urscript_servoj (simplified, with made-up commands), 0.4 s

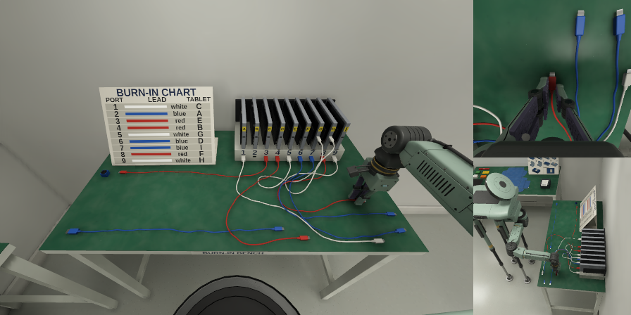R joints 94 99 -94 92 99 -86 93, 597 -404 827, 0 0 -100, -100 8 0, 11. Torso joints 618. Base. Head 0 43. Camera 239 0 1352, 73 0 -69, 0 -100 0
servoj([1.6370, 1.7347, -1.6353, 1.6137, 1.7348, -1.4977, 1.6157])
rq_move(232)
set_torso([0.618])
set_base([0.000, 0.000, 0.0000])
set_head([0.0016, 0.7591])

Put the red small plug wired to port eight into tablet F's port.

servoj([1.6119, 1.8386, -1.5114, 1.5994, 1.8414, -1.6240, 1.5325])
rq_move(255)
set_torso([0.620])
set_base([0.000, 0.000, -0.0002])
